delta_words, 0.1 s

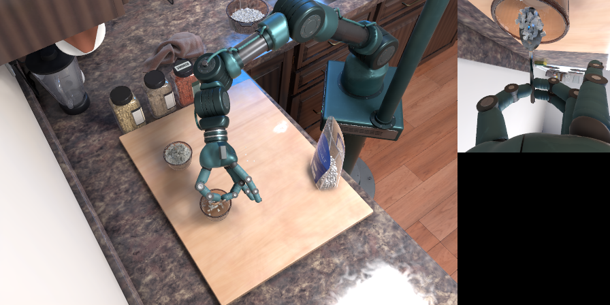R -47 867 443, 9 50 -86, 96 18 20, 2, tips 0 -13 128, 35 88 140, 12 7 131, -12 8 131, -35 82 143. Camera 1010, -3 83 56, 100 4 0

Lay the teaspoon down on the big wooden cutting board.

R left 8 up 3 away 12 tipnear 8 tipright 5 close 2t500504498i500502498m500498499r500496498l500500500
